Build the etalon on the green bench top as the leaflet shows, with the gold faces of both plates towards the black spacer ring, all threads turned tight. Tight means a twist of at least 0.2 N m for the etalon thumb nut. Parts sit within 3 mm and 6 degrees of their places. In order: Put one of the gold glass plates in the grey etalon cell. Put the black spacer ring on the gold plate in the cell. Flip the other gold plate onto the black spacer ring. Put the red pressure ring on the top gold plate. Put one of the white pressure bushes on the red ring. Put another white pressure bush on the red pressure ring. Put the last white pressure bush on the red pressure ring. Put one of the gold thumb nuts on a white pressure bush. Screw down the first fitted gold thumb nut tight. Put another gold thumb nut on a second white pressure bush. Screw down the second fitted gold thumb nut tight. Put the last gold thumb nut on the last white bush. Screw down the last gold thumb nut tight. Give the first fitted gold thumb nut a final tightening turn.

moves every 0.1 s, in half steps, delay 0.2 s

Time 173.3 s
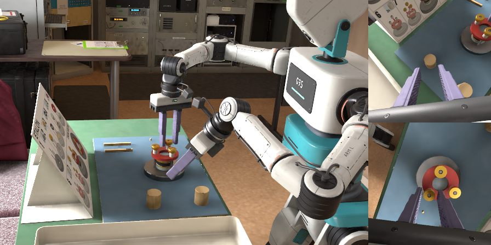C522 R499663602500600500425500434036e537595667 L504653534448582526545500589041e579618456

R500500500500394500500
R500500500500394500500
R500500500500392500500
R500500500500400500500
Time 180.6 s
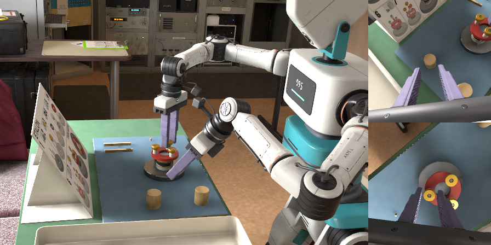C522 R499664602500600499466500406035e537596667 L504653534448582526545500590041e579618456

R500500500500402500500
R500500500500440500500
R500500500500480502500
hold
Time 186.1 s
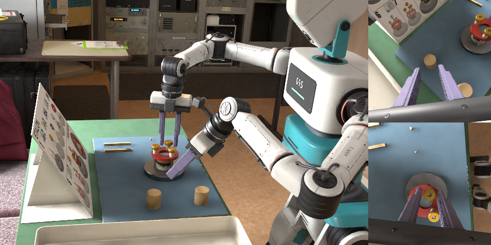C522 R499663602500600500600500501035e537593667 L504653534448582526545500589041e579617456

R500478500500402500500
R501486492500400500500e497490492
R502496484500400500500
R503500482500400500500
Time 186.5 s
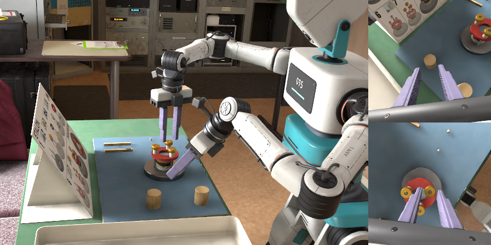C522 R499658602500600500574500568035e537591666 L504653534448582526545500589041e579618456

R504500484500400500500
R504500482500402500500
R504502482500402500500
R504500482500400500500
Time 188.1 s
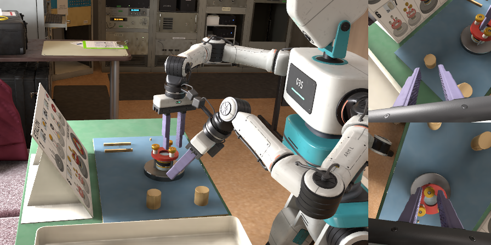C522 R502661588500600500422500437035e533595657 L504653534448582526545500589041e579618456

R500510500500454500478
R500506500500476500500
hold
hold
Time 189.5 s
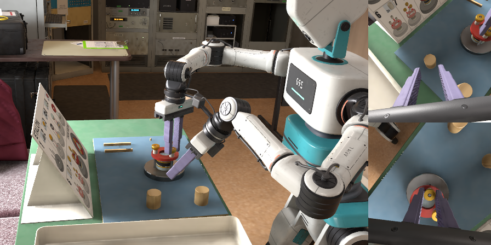C522 R503664588500600500420500440026e533597657 L504653534448582526545500589041e579618456

R498504498500582500500
R498504500500582500500
R498504500500586500500
R498506500500592500500
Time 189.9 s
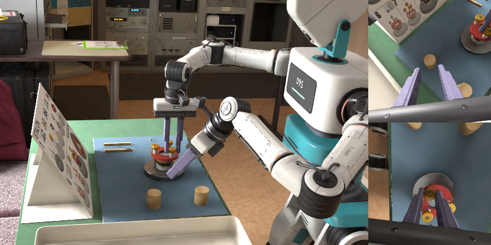C522 R503664588500600500400500498026e533597657 L505653535448582526545500589041e579617456

R498506498500596500500
R498506500500596500500e499494496
R498506500500594500500
R498506500500594500500
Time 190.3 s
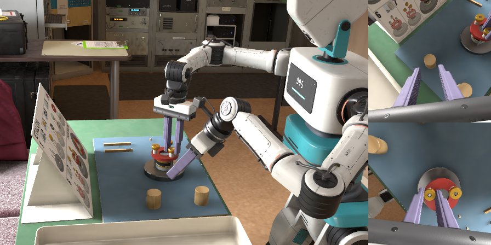C522 R503664588500600500423500564026e533596657 L505653534448582526545500589041e579617456

R498506500500596500500
R498506500500596500500
R500504500500596498500
R500504500500596498500
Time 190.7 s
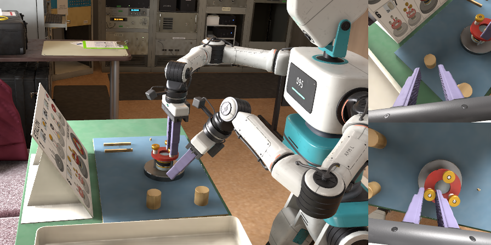C522 R502664588500600500485500599026e533596657 L504653534448582526545500589041e579617456

R500504500500596500500
R502504498500598500500
R502504498500598500500e502494502
R500502498500596500500
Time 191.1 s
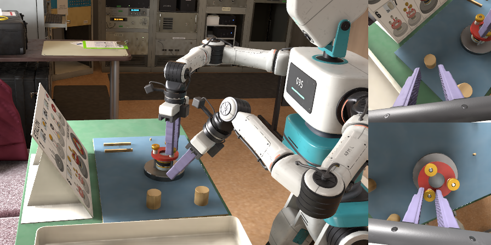C522 R502664588500600500555500584026e533596657 L504653534448582526545500589041e579617456

R500502498500596500500
R500502500500590500500
R498502500500556500500
R498500500500520500500
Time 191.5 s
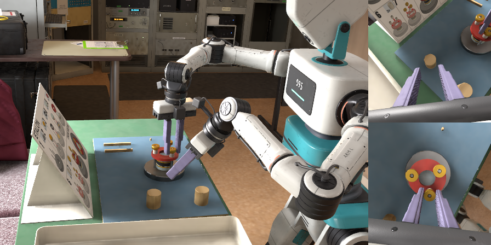C522 R503664588500600500597500526026e533595657 L504653534448582526545500589041e579618456

hold
hold
R498500500500502500510
hold
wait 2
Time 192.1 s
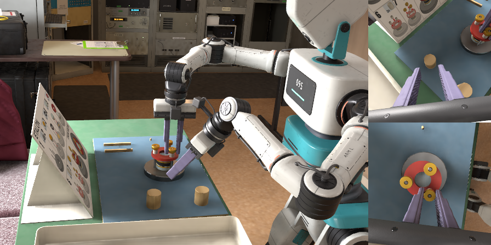C522 R503664588500600500600500510026e533595657 L504653534448582526545500589041e579618456

hold
hold
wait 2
R500482502498482500500
R498464512498462502500
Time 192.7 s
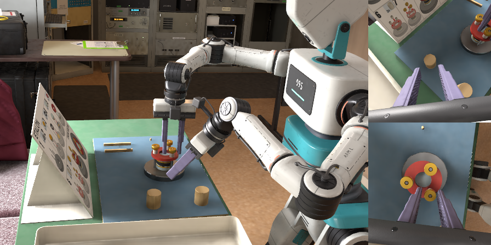C522 R502664588500600500600500509036e533595657 L504653534448582526545500589041e579618456

R492466541495442509500
R486476571492424517500
R482484588489416521500
R481488594490414525500
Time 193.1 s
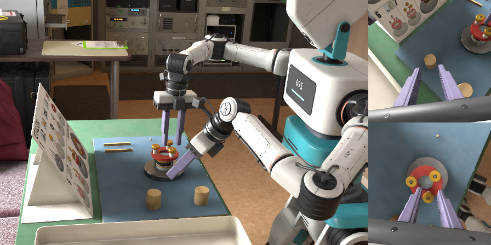C522 R500658597494600495586508550036e537593668 L504653534448582526545500589041e579618456

R480490596494414529500e576508606
R480490596498416532500e582508594
R480490596501416535500e586510581
R480490596505418537500
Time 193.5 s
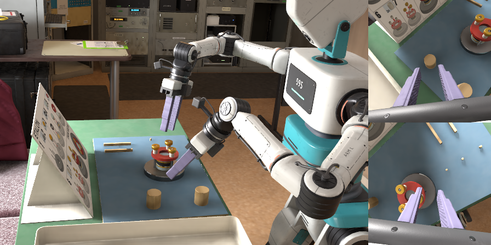C522 R496655618480596481535525590036e554596691 L504653534448582526545500589041e579617456

R481488594507420539500
R481488594508424542500
R481488590510428542500
R482490584512432542500
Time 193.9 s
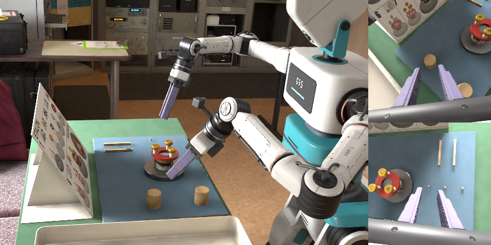C522 R492652639467589469469521593036e574598705 L504653534448582526545500589041e579617456

R481500560511448534500
R481516532509468523500
R486516512504486513500
R495506503501496504500
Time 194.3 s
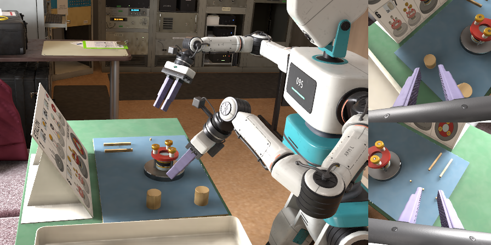C522 R488653653459582460433502574036e584599709 L504653534448582526545500589041e579617456

R500500500
hold
hold
hold
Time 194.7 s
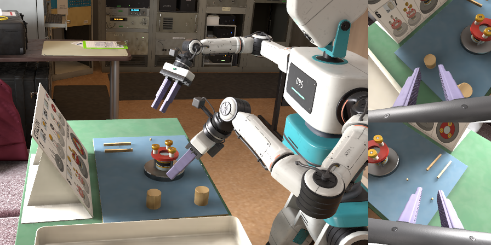C522 R487653653458582460431500573036e585599710 L504653534448582526545500589041e579617456

hold
hold
hold
hold
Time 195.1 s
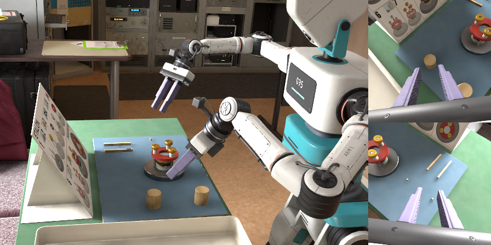C522 R487653653458582460431500573036e585599710 L504653534448582526545500589041e579617456

hold
hold
hold
hold
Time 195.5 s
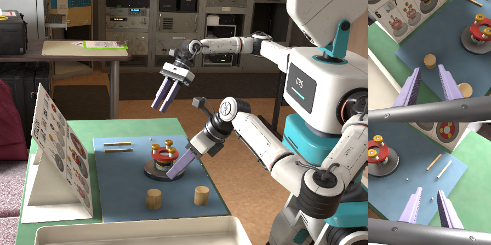C522 R487653653458582460431500573036e585599710 L504653534448582526545500589041e579617456

done
